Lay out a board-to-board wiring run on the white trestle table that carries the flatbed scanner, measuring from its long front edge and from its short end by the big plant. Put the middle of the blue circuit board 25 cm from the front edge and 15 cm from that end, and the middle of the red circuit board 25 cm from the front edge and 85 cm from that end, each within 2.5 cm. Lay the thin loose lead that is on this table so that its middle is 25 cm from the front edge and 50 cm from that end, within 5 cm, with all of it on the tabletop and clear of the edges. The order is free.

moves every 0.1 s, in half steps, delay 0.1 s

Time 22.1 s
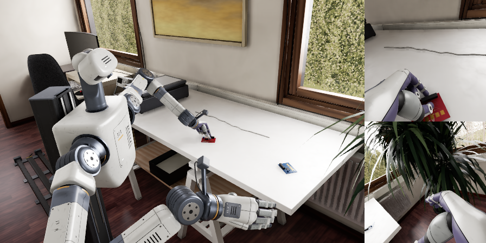C525 R535631396541557571588495453096t515488623i521606624m504606625r487607622l472604602e423635341 L526691604546588489477500403006t516469624i515439626m507456574r490460566l479461559e439602617

Lt499497500
Lt498497500i500500499
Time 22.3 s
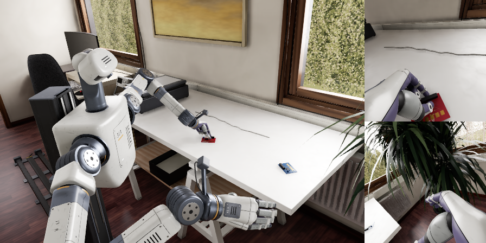C525 R536631396541557571588495453096t515488623i521606624m504606625r487607622l472604602e423635341 L526691604546588489477500403003t517467624i516442626m507456574r490460566l479461559e439602617

Lt497497500
L500510500t497501500i500502499
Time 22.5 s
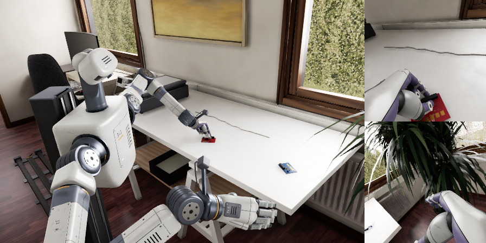C525 R536631396541557571588495453096t515488623i521606624m504606625r487607622l472604602e423635341 L527691604546588489477500403001t518465624i516441625m507456575r490460566l479461559e439602617

Lt497498499i501507499m500500499l500500499
L500508502t498494498i502511497m500500497r500500497l500500497
L500498500t498493498i502511497
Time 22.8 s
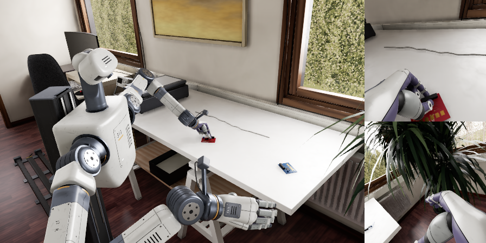C525 R536631396541557571588495453096t515488623i521606624m504606625r487607622l472604602e423635341 L527691604546588489477500403000t518464624i516443625m507456574r490460566l479460559e439602617

L498488500m500500497r500500497l501500497
L497472503m500500497r500500497l501499498
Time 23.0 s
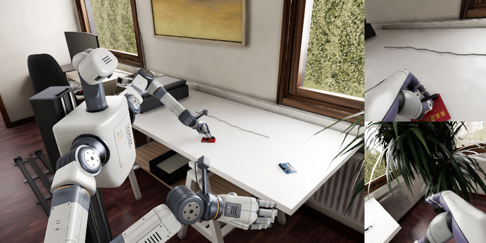C525 R536631396541557571588495453096t515488623i521606624m504606625r487607622l472604602e423635341 L526691604546588489477499403000t518463623i516445625m507456572r490460563l479460557e439602617

L496460509t499496499i501505498m500500497l501499498
L494464509t499498499i500503499m500500497r500500497l500500498
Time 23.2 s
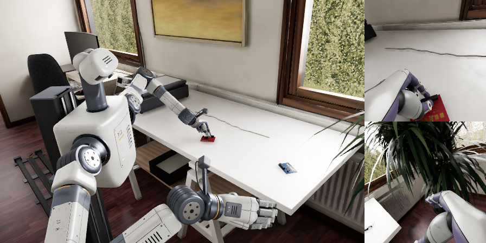C525 R536631396541557571588495453096t515488623i521606624m504606625r487607622l472604602e423635341 L526688605546588489477500403000t517464624i517445625m507456570r490460561l479460555e438600617

L495476505t500498499m500500497r500499498l499500498
L497490503i500503499l500500499
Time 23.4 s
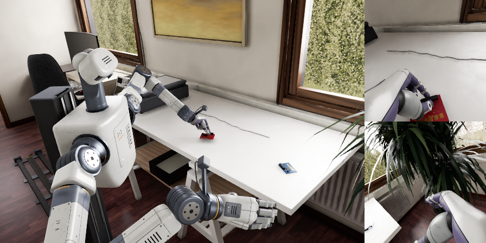C525 R536631396541557571588495453096t515488623i521606624m504606625r487607622l472604602e423635341 L525684605546588489477500403000t516465624i516445625m507456568r491460560l479460554e437597617

Lt501497499r499499500
hold
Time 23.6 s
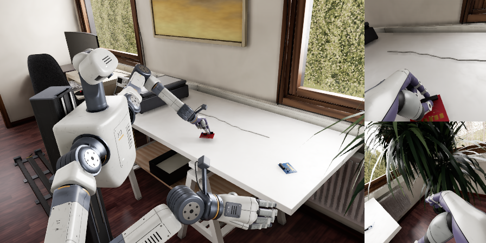C525 R536631396541557571588495453096t515488623i521606624m504606625r487607622l472604602e423635341 L525684606546588489477500403000t516465624i516445625m507456567r490459559l479460553e436596617

hold
L495496511500498500500m500500501r500500501l500500501
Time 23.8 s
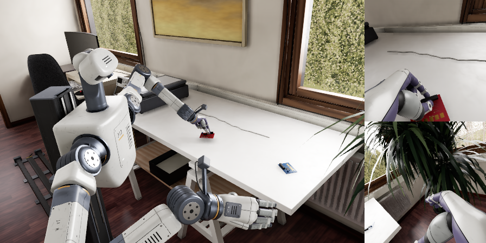C525 R536631396541557571588495453096t515488623i521606624m504606625r487607622l472604602e423635341 L525684606546588489477500403000t517465624i516445625m507456567r490459559l479460553e436596616

L486490525500494500500
L473484545500486500500
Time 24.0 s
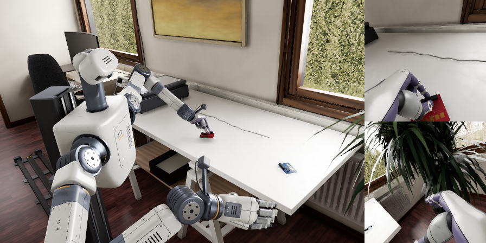C525 R536631396541557571588495453096t515488623i521606624m504606625r487607622l472604602e423635341 L525683607546588489478500402000t517465624i516445625m507456567r490459560l478460554e435596616

L463482561500476500500
L456484576500468500500
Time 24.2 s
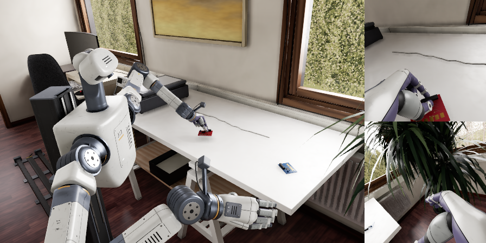C525 R536631396541557571588495453096t515488623i521606624m504606625r487607622l472604602e423635341 L522682612546588492483500401000t517465624i516445625m507456567r490459560l478460554e434593616

L452486583500462500500
L449490585502460500500
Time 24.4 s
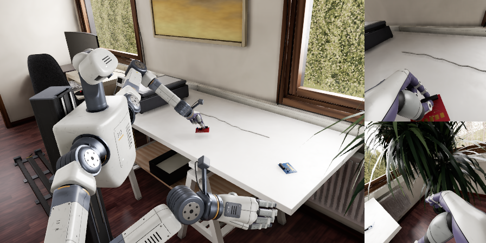C525 R536631396541557571588495453096t515488623i521606624m504606625r487607622l472604602e423635341 L518680620547588497495500400000t517465624i516445625m507456568r490459560l478460554e431590616

L449494585502460500500
L451500587500460500500
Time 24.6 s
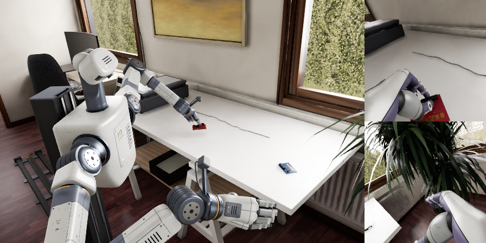C525 R536631396541557571588495453096t515488623i521606624m504606625r487607622l472604602e423635341 L513679628547588504509500400000t517465624i516445625m507456568r490459560l478460554e429587615

L451504587500462500500
L451510585500462500500
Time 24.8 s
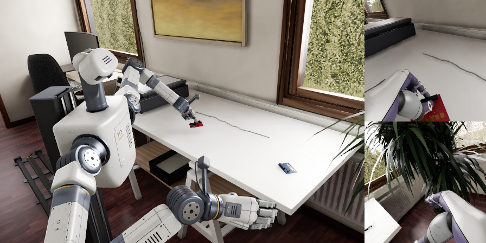C525 R536631396541557571588495453096t515488623i521606624m504606625r487607622l472604602e423635341 L508679637546588510522500402000t517465624i516445625m507456568r490459560l478460554e428586615

L455516578500464500500
L461526569500468500500
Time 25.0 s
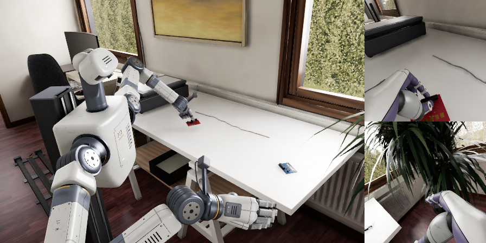C525 R536631396541557571588495453096t515488623i521606624m504606625r487607622l472604602e423635341 L503680646545588516534500406000t517465624i516445625m507456568r490459560l478460554e427585614

L468532560502476500500
L475538544501486502500
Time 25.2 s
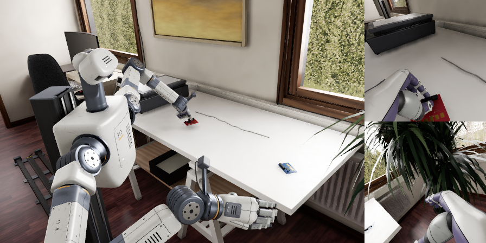C525 R536631396541557571588495453096t515488623i521606624m504606625r487607622l472604602e423635341 L499683652543588520543499410000t517465624i516445625m507456568r490459560l478460554e428586615

L483540527500494502500
L491534512500498500500
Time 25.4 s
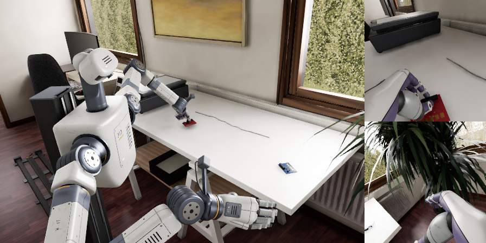C525 R536631396541557571588495453096t515488623i521606624m504606625r487607622l472604602e423635341 L497687657541588522547500412000t517465624i516445625m507456568r490459560l478460554e429588615

L497524505i500502500
L500514500t500499500i500501500
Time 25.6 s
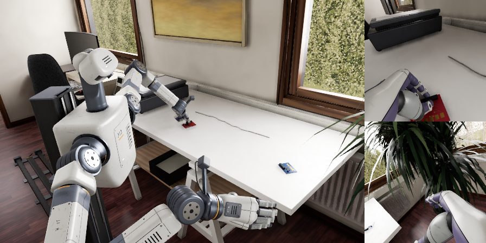C525 R536631396541557571588495453096t515488623i521606624m504606625r487607622l472604602e423635341 L496690658542588522547500412000t517465624i516445625m507456568r490459560l478460554e431590616

Lt500501500i500499500
Lt500504500i500497499
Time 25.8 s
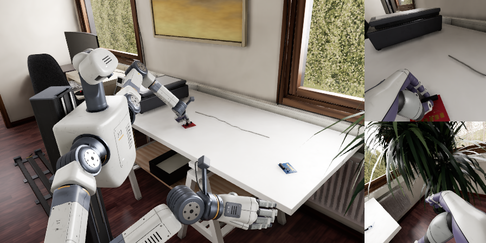C525 R536631396541557571588495453096t515488623i521606624m504606625r487607622l472604602e423635341 L496691658542588523547500412000t517465624i516444626m507456568r490459560l478460554e431591616

Lt500506500i500495499
Lt498509501i499491500m500500502r500500502l500500502
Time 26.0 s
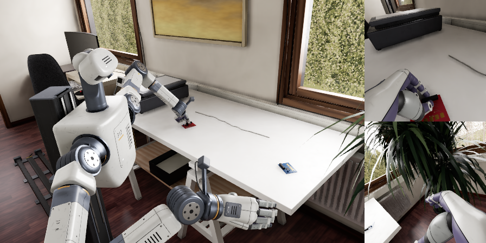C525 R536631396541557571588495453096t515488623i521606624m504606625r487607622l472604602e423635341 L496691658542588523547500412002t518466623i516443625m507456568r490459560l478460554e431591616

Lt497510501m500501504r500500503l500501504
Lt496509501m500501505r500499503
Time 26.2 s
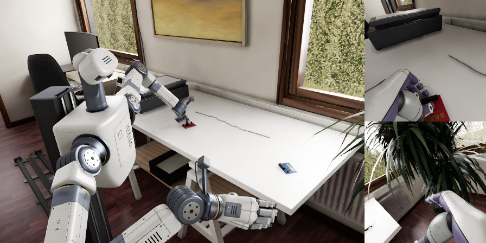C525 R536631396541557571588495453096t515488623i521606624m504606625r487607622l472604602e423635341 L496691658542588523547500412008t517470624i516437625m507456569r490459561l478460556e431591616

L502496500t496508501r500500502l501501503
L502482499m499500502r500500502
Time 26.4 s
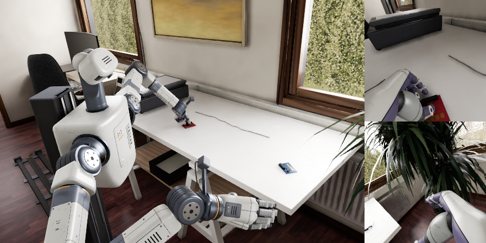C525 R536631396541557571588495453096t515488623i521606624m504606625r487607622l472604602e423635341 L496691658542588523547500412013t516474624i515434625m507457572r490459563l478461558e431591616

L513462497500506500500m499499502
L528444494500518500500t500496500r500501501
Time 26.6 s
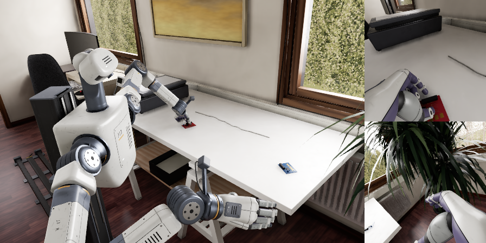C525 R536631397541557571588495453096t515488623i521606624m504606625r487607622l472604602e423635341 L497689658542588522547500412018t514478625i515434625m506457573r490459565l479461559e431590616

L545444490500528500500t501494500r500501501
L558454487500536498500
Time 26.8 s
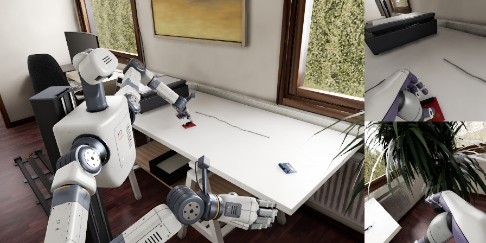C525 R536631396541557571588495453096t515488623i521606624m504606625r487607622l472604602e423635341 L500683657543588519541500409016t514477625i515434625m506456574r490459565l479461559e429588615

L570472483500540498500t501497500
L573482484500542498500
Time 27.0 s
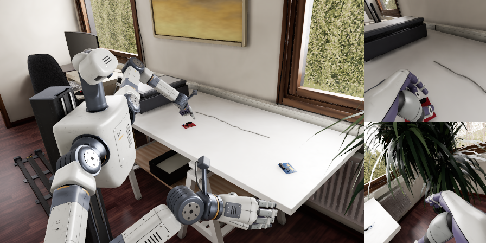C525 R536631396541557571588495453096t515488623i521606624m504606625r487607622l472604602e423635341 L506679655546588514529500404013t514473625i515434625m506456574r490460566l479461559e428586615

L576488483499540498500
L574492482499540498500
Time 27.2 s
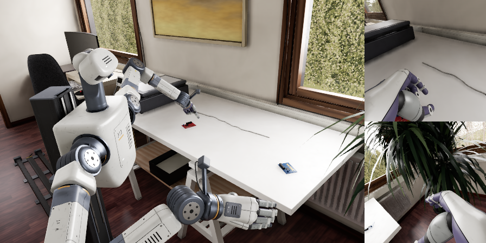C525 R536631396541557571588495453096t515488623i521606624m504606625r487607622l472604602e423635341 L514677653547588507515500401013t515473625i515434625m506456574r490460566l479461559e429586615

L576498483500540498500
L578500483500542498500
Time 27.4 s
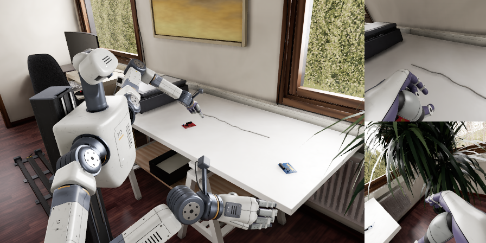C525 R536631396541557571588495453096t515488623i521606624m504606625r487607622l472604602e423635341 L521677651548588500502499400012t515472625i515434625m506456574r490460566l479461559e430588615

L578504483500542500500
L576504483500540498500
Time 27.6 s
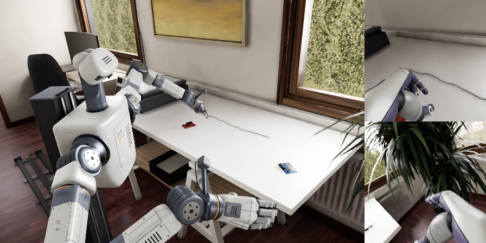C525 R536631396541557571588495453096t515488623i521606624m504606625r487607622l472604602e423635341 L529677649548587493487499401012t515472625i515434625m506456574r490460566l479461559e432591616

L576506483500540498500
L576510483500540498500
